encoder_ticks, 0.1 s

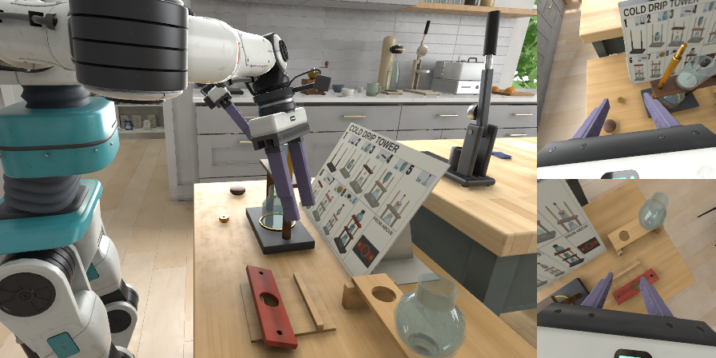R joints 84 59 -88 115 -111 93 101, 463 -318 199, 20 -23 -95, -71 -71 2, 62. L joints 59 41 -64 130 -142 94 66, 486 127 233, 61 -9 -79, -14 -99 0, 80. Torso joints 396. Base. Camera 245 -810 448, 29 89 -35, 95 -30 3
3006,2717,1048,3357,781,3111,3194,62,2719,2515,1315,3527,432,3114,2804,80,396,0,0,2048

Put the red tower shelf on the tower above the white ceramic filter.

2984,2698,1049,3303,819,3127,3247,56,2686,2604,1337,3515,439,3047,2772,80,396,0,0,2048
